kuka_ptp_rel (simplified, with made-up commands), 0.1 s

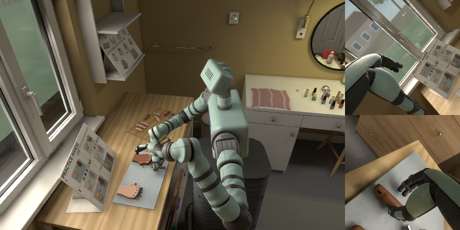R joints 37 27 -44 104 83 -84 -6, 390 -8 809, 0 0 -100, 6 100 0, 33, tips 13 16 104, 17 62 105, 4 61 105. L joints -3 83 61 123 131 -90 37, 355 364 1250, 38 -18 -91, -82 38 -42, 81, tips 13 10 103, 18 -89 104, 3 -90 105. Torso joints 253. Base. Camera 220 1045 1930, 5 -82 -58, -100 -5 -3

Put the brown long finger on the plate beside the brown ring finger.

R: PTP_REL {A1 0.18, A2 -0.14, A3 -0.06, A4 -0.08, A5 -0.01, A6 -0.06, A7 0.17}
R: GRIP(33.1)
